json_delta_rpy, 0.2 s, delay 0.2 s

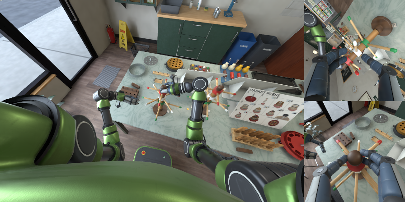R 529 18 354, 48 58 -65, 75 -66 -4, 28, tips 0 -23 145, 12 22 146, -12 23 146. L 444 198 259, 11 -93 -35, 70 32 -63, 34, tips 0 26 145, 12 -25 147, -12 -25 147. Base. Camera 99 14 898, 49 10 -87, 20 -98 0

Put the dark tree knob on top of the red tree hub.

{"right": {"position": {"x": -0.8, "y": 0.7, "z": 0.1}, "rotation": {"roll": -0.2, "pitch": -0.2, "yaw": -19.2}, "grip": 0.10, "thumb": {"thumb_x": 0.0, "thumb_y": 5.0, "thumb_z": -3.0}, "index": {"index_x": 0.0, "index_y": -4.0, "index_z": -2.1}, "middle": {"middle_x": 0.0, "middle_y": -5.0, "middle_z": -3.0}}, "left": {"position": {"x": -0.4, "y": -0.2, "z": 0.2}}}
